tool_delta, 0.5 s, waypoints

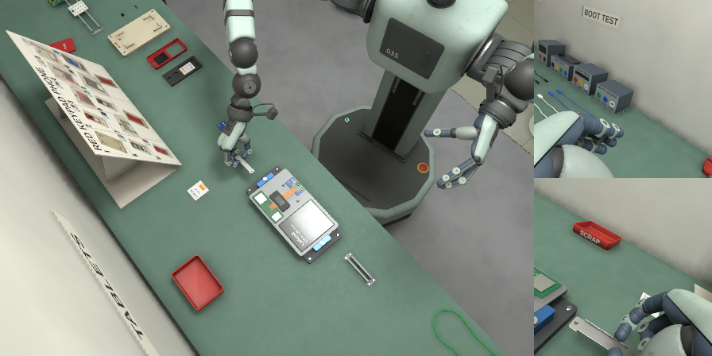R -91 1036 492, 25 90 -36, -76 -5 -65, 3, tips 15 28 90, 17 49 92, 5 39 52, -9 36 46. L 298 752 361, -87 48 -7, -14 -11 98, 81, tips 13 10 103, 18 -89 104, 3 -89 105, -11 -90 102. Base. Camera 1911, -2 92 39, 100 2 0

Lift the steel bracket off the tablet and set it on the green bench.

R483500522501500500497t502509496i500491494m500500500r500500500 L500499500 B500500500
